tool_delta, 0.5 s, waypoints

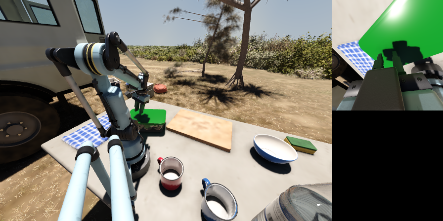R -172 366 601, -24 97 3, 82 22 -53, 28. Camera 489, 0 52 85, 100 0 0

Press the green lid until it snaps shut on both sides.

R482471528519491500500
